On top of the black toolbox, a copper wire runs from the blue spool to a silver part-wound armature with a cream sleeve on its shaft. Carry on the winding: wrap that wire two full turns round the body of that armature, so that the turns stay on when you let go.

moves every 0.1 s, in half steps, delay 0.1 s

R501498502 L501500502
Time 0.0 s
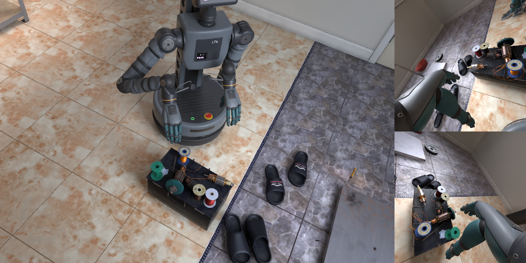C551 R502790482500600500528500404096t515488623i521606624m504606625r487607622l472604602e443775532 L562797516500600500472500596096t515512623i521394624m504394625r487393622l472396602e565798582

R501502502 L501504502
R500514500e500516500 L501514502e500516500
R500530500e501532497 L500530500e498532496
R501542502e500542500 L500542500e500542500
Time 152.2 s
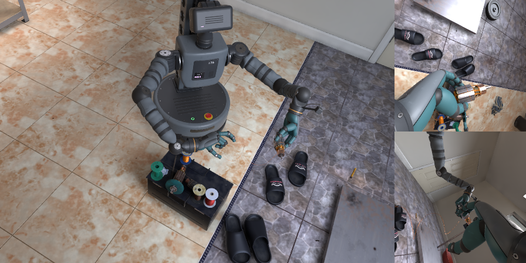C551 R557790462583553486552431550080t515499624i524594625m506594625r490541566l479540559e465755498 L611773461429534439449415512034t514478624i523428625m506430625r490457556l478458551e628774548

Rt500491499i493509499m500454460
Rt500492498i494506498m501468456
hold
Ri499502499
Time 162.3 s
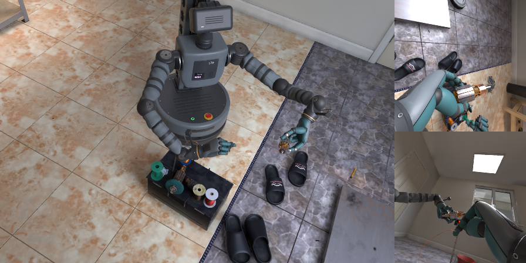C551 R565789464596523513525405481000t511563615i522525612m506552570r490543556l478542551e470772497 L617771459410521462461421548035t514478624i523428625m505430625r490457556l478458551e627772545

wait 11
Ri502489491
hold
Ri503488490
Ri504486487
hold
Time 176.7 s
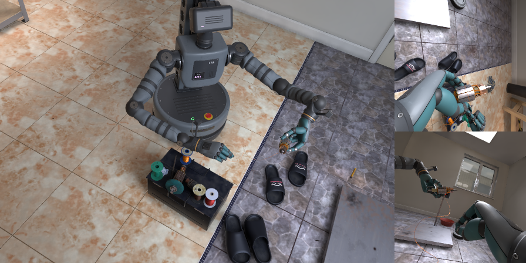C551 R562800457581557486543426449000t513541624i517551626m506544568r490541561l479540555e454785507 L617771459410521462461422548034t514478624i523428625m505430625r490457556l478458551e627772545

R457522516520510528500t501504498e474526530
R449522522518506529500i500497499e474520530
R443520529519504531500e475514527
R440520533517504532500e475512527
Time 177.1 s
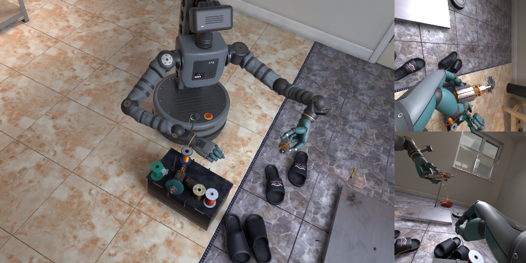C551 R553805460569572490552442437000t514541624i518552626m506544568r490541561l479540555e449789512 L617771459410521462461422548034t514478624i523428625m505430625r490457556l478458551e627772545

R435518535515502533500e476512529
R432518539514500533500e478510528
R431516542513498532500e478506528
R433514541513496532500e481504525
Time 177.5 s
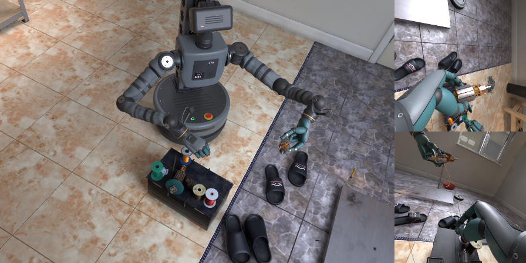C551 R538810468549587498562464430000t513541624i518552625m506544568r490541561l479540555e443791519 L617771459410521462461422548034t514478624i523428625m505430625r490457556l478458551e627772545

R435512540510496531500e485502520
R438510538507498530500e487504519
R444508536508498527500i500498499e488500517
R451506532507496523500e491500513
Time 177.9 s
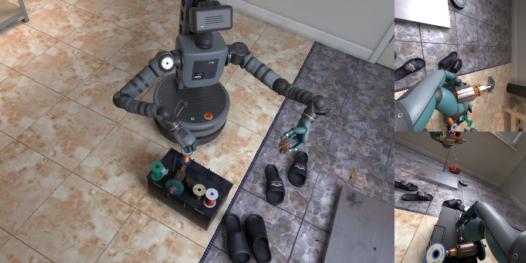C551 R522813477527596505569484430000t513541624i518552625m506544568r490541561l479540555e438792525 L617771459410521462461422548034t514478624i523428625m505430625r490457556l478458551e627772545

R459504526505496520500e493498508
R468502522505498515500e495498504
R476500516503500512500i501497499e497500504
R486500509t501503499e501502502
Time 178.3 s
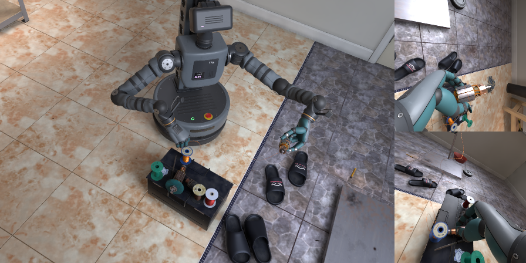C551 R512814483513599509572497431000t513541623i518552625m506544568r490541561l479540555e436791528 L617771459410521462461422548034t514478624i523428625m505430625r490457556l478458551e627772545

R495500503
hold
hold
Ri500500501
Rt501498501i500502501m500499503
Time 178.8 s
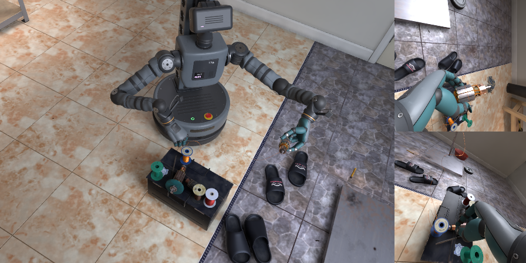C551 R510814484510599510572500431000t514541623i518552625m506544568r490541561l479540555e435791528 L617771459410521462461422548034t514478624i523428625m505430625r490457556l478458551e627772545

Rt500484503i500520503m499499518
Rt498461503i502537502m498521546r500500502l500500501
Rt500452499i505545498m499547551r500500503l500499502
Rt502463496m501555534r500501503l501498503
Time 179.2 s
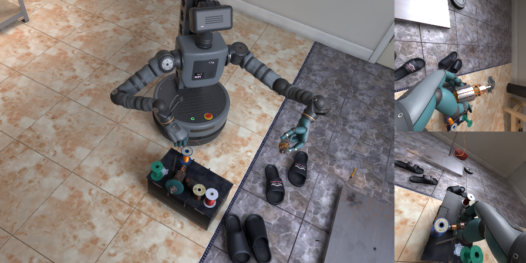C551 R510814484510599510572500431019t513524627i519572629m505544592r490541561l479540555e435791528 L617771459410521462461422548034t514478624i523428625m505430625r490457556l478458551e627772545

Rt502480495i504519495r500500502l501499503
Rt501492498m501520500r500500502l500500502
Ri501504499m500511499
Rr500499501
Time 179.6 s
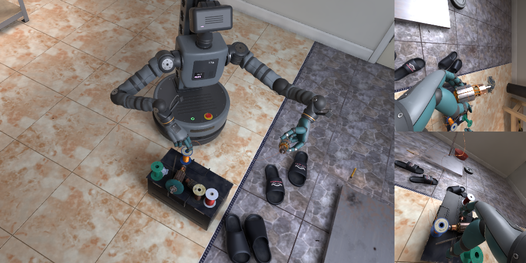C551 R511814484510599510572500431096t515487623i524606624m506599626r490541565l479539559e436791528 L617771459410521462461422548034t514478624i523428625m505430625r490457556l478458551e627772545

Rt500501500
hold
Ri499499500
hold
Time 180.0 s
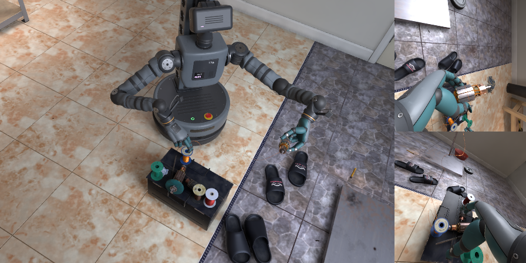C551 R511814484510599510572500431096t515487623i524607624m506606625r490540566l479539559e436791528 L617771459410521462461422548034t514478624i523428625m505430625r490457556l478458551e627772545

hold
hold
hold
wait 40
R506510504t500506502i500494502m500496501
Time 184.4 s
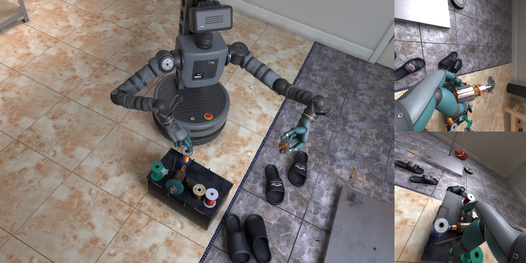C551 R511814484510599510572500431096t515487623i523606624m506606625r490540566l479539559e436791528 L617771459410521462461422548034t514478624i523428625m505430625r490457556l478458551e627772545

R512520506501498502500t500510503i500493502m500497501
R517532508t500519504i500490503m500493501r500501498l500500499
R521542508t500504500i500496500m500496500r499500500l500500501
R521548508m500496499l500500501
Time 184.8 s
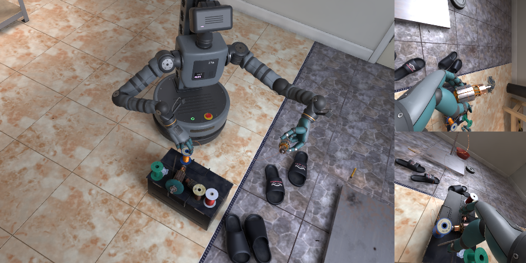C551 R513820485509599511573501431083t515501626i523597627m506600626r490540565l478539559e437794528 L617771459410521462461422548034t514478624i523428625m505430625r490457556l478458551e627772545

R521546508t500497499i500502499m500499499r500500501l501500500
R517548508t500511501i500495501m500493500r500500498l501501498
R514550507t500502500i500497500m500496500r500500501l501500500
R510550506t500504500m500497500r500500501l500500499
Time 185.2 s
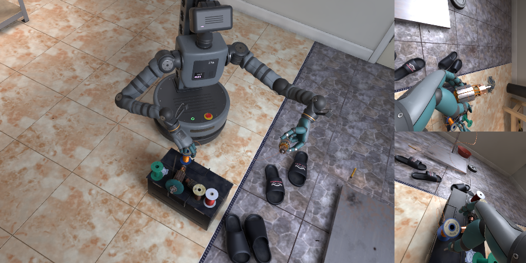C551 R518830487509599511573501431076t515504626i523594626m506595625r490540565l479539558e440799530 L617771459410521462461422548034t514478624i523428625m505430625r490457556l478458551e627772545

R507548506t500495499i500503499m500499500l500500501
R504540505i500502499
R503530505t500507500i500496500m500494500r500500499l500500499
R501514502t500500499i500498500m500499500r500500501l500500501
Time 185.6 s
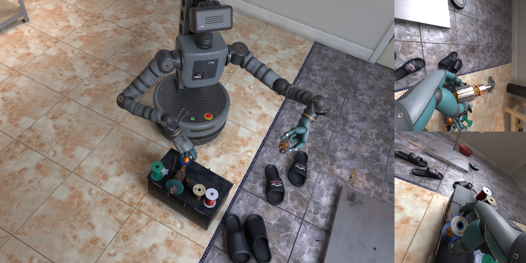C551 R519840488509599511573501431078t515501625i523595625m506593625r490540566l479539559e441803533 L617771459410521462461422548034t514478624i523428625m505430625r490457556l478458551e627772545

R500504500t500504500i500496500m500497500r500500499l501500500
Rt500496500i501500500m500502500r500500501l500500501
Rt500502500i500498500m500497500
Rt500503500i500495500m500495500
Rt500503500i500495500
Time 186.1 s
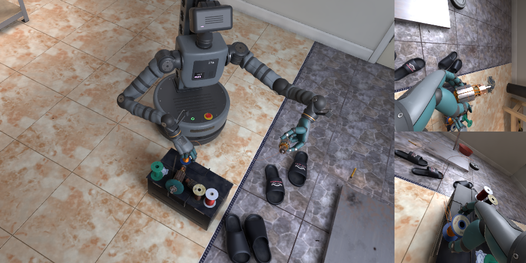C551 R519842488509599510573501431071t515504625i524591625m506589625r490540566l478539560e441804534 L617771459410521462461422548034t514478624i523428625m505430625r490457556l478458551e627772545

Rt500503500i500495500m501495500
Rt500503500i500495500m501495500
Rt500503500i500495500m500495500
Rt500503500i500495500m500495500
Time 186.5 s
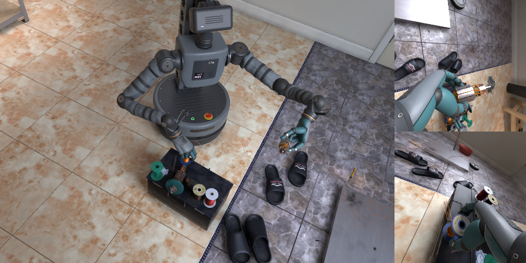C551 R519841488509599510573501431060t515508625i524584625m507582625r490540567l478539560e441804534 L617771459410521462461422548034t514478624i523428625m505430625r490457556l478458551e627772545

Rt500503500i500495500m500495500
Rt500504500i500495500m500495500
Rt500504500i500495500m500495500
Rt500504500i500495500m500495500
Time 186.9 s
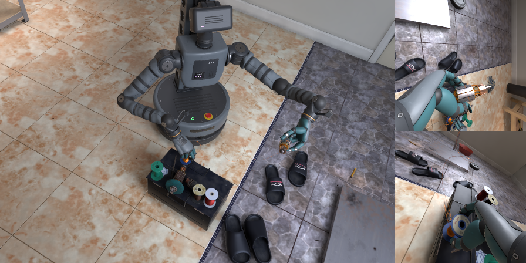C551 R519841488509599510573501431050t515512625i524577625m506576625r490540567l478539560e441804534 L617771459410521462461422548034t514478624i523428625m505430625r490457556l478458551e627772545

Rt500504500i500495500m500495500
Rt500505500i500495500m500495500
Rt500505500i500495500m500495500
Rt500505500i500500499m500495500
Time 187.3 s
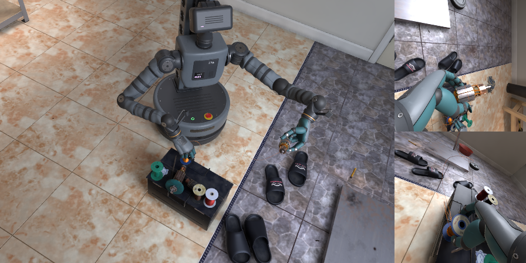C551 R519841488509599510573501431039t515517625i524572626m506570625r490540567l478539560e441804534 L617771459410521462461422548034t514478624i523428625m505430625r490457556l478458551e627772545

Rt500500499i500501500m500495500
Rt500501500i500499500m500499500
Rt501512498i499493499m500495498r500500498l501500499
Rt502523496i499489498m499491496r500500497l501500497
Rt502526493i499488497m499488495r500500497
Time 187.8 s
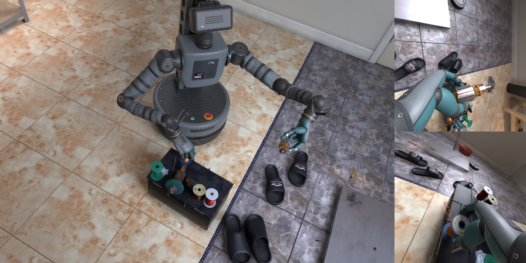C551 R519841488509599510573501431036t515519624i524571625m506567626r490540566l479539559e441804534 L617771459410521462461422548034t514478624i523428625m505430625r490457556l478458551e627772545

Ri499487497r500500497l501500497
Ri498486497m500487495r500500497
Ri498485497r500500497l501500498
Rm500487495r500500497l500500498
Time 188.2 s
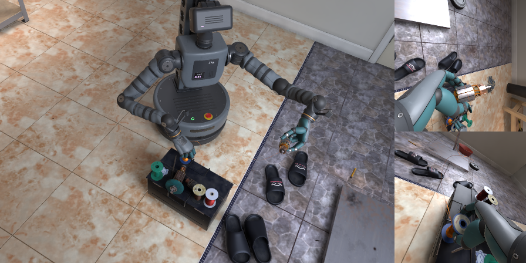C551 R519841488509599510573500431028t515525623i524570625m506565625r490540562l479539556e441804534 L617771459410521462461422548034t514478624i523428625m505430625r490457556l478458551e627772545

Rt502521495r500500497l500500498
Rt502522495l500500498
R498494501r500501498l500501498 L499498503
R496476500 L502500504501498502500
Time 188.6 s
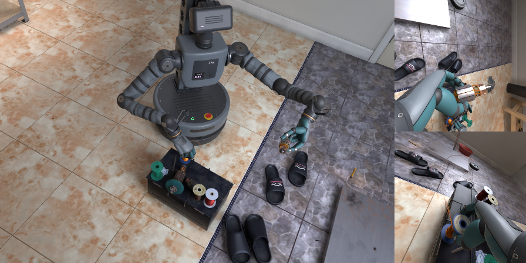C551 R519841488509599510573501431028t515524623i524570625m506565625r490540559l479539553e441804534 L617771459410521462461422548034t514478624i523428625m505430625r490457556l478458551e627772545

R493454499 L504502505502498504500
R488432497500502500500t502523494i498485496r499501499l500501499 L507504506504496505500
R478422495501506502500 L509508509505494506500
R460426490499512503500 L512514512508490507500
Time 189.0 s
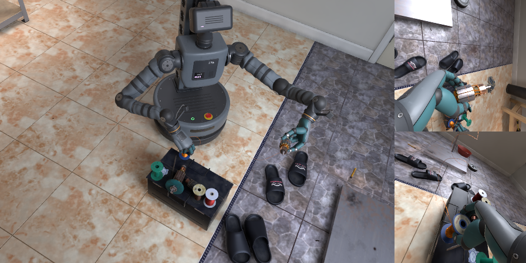C551 R517830487509599510572501430028t515524623i524570625m507565625r490541557l479541552e440800532 L618772460410520460462419545034t514478624i523428625m505430625r490457556l478458551e627772546

R444438489500518504500m499487494r500501499l500501499 L518516514511490508500
R427452486501524506500 L520518515512488512500
R417462484502528508500 L521522517513486514500
R412468482502532508500e460442532 L522524518513486514500
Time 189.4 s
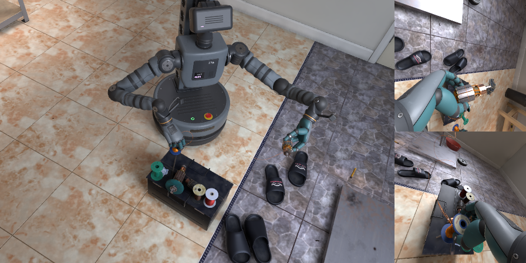C551 R504818484507599509560503420028t515524623i524569624m506565625r490542556l478542551e432789532 L622776462413516454466413535034t514478624i523428625m505430625r490457556l478458551e629775548

R412468482502532508500e467448533 L524524517515486513500
R410468483502532508500e478472533 L524524517515486513500
R409468481500532509500 L524524517515486513500
R410468483500530509500 L522524518515486513500
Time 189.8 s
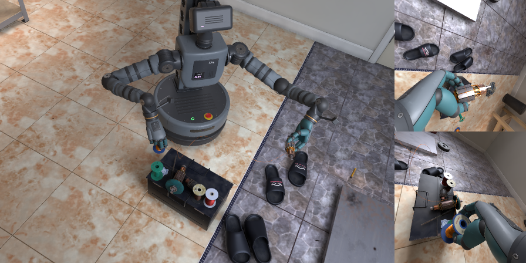C551 R484811480503600509538507408028t515524623i524569624m506565625r490542556l478542551e425779540 L627782466417513446472406521034t514478624i523428625m506430625r490457556l478458551e630777552

R409466481500530509500 L519522517513486514500
R409466481500532509500 L518518516512488512500
R409466481501532511500 L518516514511490508500
R410466483501532511500 L514512511508490507500
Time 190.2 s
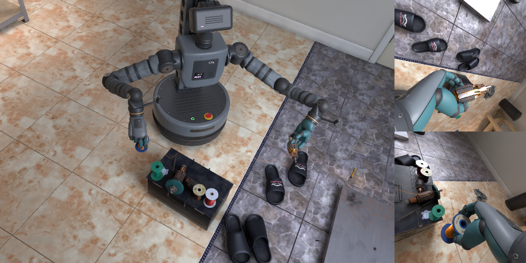C551 R464804475500600509515509402028t515524623i524569624m506565625r490542556l478542551e425782543 L632787469421511440480402508034t514478624i523428625m506430625r490457556l478458551e631779555

R409466481500532509500 L511510508507492506500
R411468480500532509500t503525493i498486497m500488495r500501499 L507506506504496505500
R411468480501532511500 L504502505
R412466482501532511500
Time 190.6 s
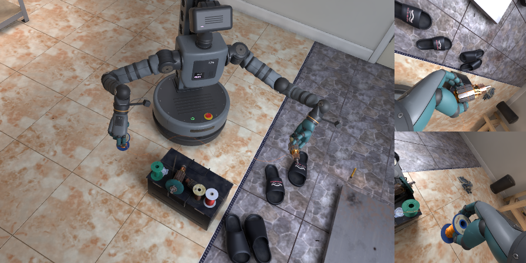C551 R444797471495599510490509401028t515524623i524569625m506565625r490542556l478542550e424780543 L634790470424511436484401503034t515478624i523427625m506430625r490457556l478458551e632780556

R412466482500532509500 L501498502500498500500
R410466483500532509500
R414468483500530509500
R432474488499524507500
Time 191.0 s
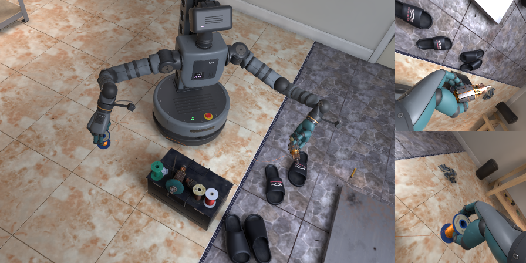C551 R425790466492599512466509406028t515525623i524570625m507565625r490543555l478542550e423773541 L634790470424511436484401502034t515478624i523427625m506430625r490457556l478458551e632780556

R454482491501518506500
R478490495
R494496501499502503500
hold
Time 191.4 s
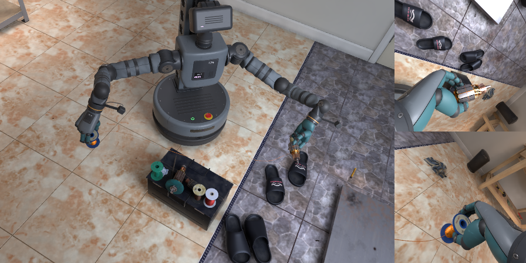C551 R416787464490599514456508411028t515525623i524570625m507565625r490543555l478542550e423766539 L634790470424511436484401502034t515478624i523427625m506430625r490457556l478458551e632780556

hold
hold
hold
hold
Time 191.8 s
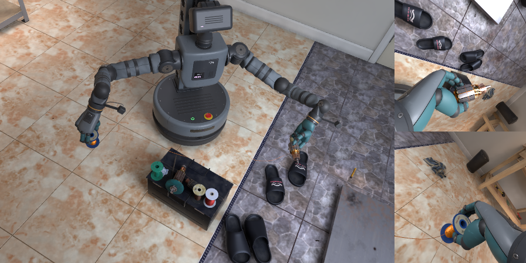C551 R416787464490599513456507411028t515525623i524570625m507565625r490543555l478542550e423766539 L634790470424511436484401502034t515478624i523427625m506430625r490457556l478458551e632780556

R503500501
hold
R501498502
hold
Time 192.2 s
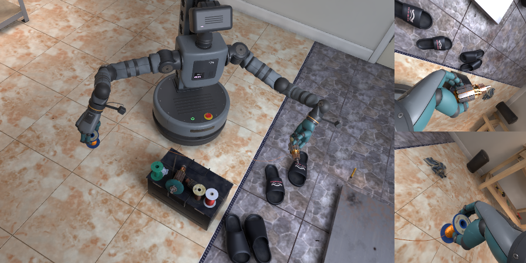C551 R416787464490599513456507411028t515525623i524570625m507565625r490543555l478542550e423766539 L634790470424511436484401502034t515478624i523427625m506430625r490457556l478458551e632780556

hold
hold
hold
R482498500
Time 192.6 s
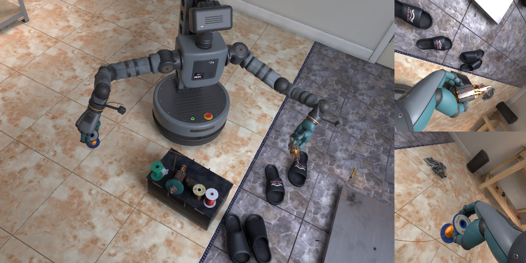C551 R416787464490599513456507411028t515525623i524570625m507565625r490543555l478542550e423766539 L634790470424511436484401502034t515478624i523427625m506430625r490457556l478458551e632780556

R462498498
R443496496
R431496495
R429496494
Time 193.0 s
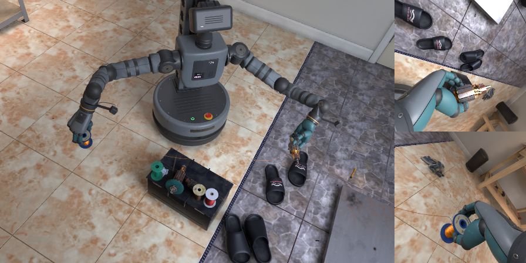C551 R407787463490599513456508411028t515525623i524570625m507565625r490543555l478542550e423766539 L634790470424511436484401502034t515478624i523427625m506430625r490457556l478458551e632780556

R433498494
R442498494
R449498495
R457494498
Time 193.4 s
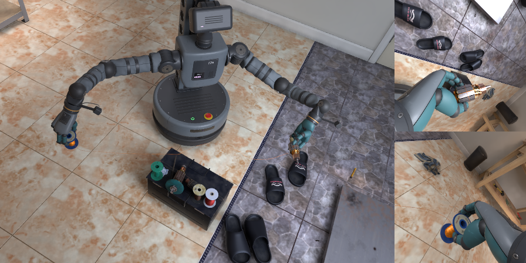C551 R393787461490599513456508411028t515525623i524570625m507565625r490543555l478542550e423759538 L634790470424511436484401502034t515478624i523427625m506430625r490457556l478458551e632780556

R467496500
R478496500
R486496498
R493496499
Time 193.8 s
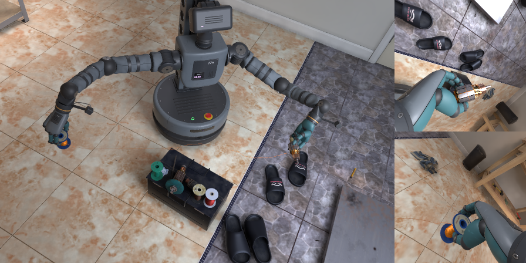C551 R386787460490599513456508411028t515525623i524570625m507565625r490543555l478542550e424753536 L634790470424511436484401502034t515478624i523427625m506430625r490457556l478458551e632780556

hold
hold
R502496504 L502504499501500493500
R504494505500500500500 L504510494501502484500
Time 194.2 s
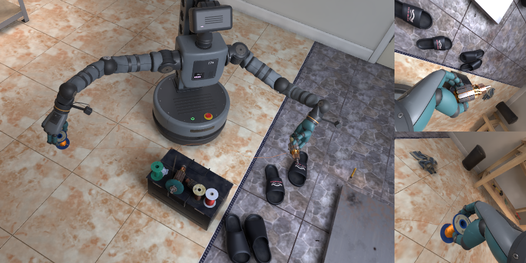C551 R386787460490599513456507411028t515525623i524570625m507565625r490543555l478542550e424752536 L634790470424511436484401502034t515478624i523427625m506430625r490457556l478458551e632780556

R509492505 L505514487503502474500
R509492505500502500500 L508518483505502469500
R510494502501502502500 L508518483504502467500
R510494502500502504500 L508518483503502465500
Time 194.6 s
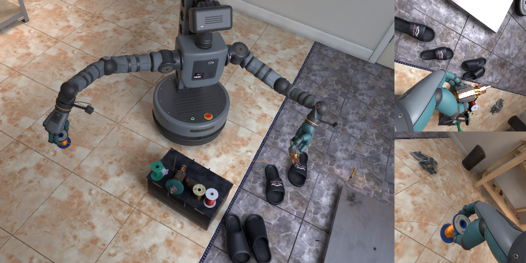C551 R387786461490599513455508411028t515525623i524570625m507565625r490543555l478542550e424752536 L636795467427528438465406499034t515478624i523427625m506430625r490457556l478458551e631778553

R510496502500504504500 L509514482503502465500
R509498500499504503500 L508512483504502467500
R509500500497504504500t501524493 L508512483503502465500
R509500500498502505500 L508510483503504465500
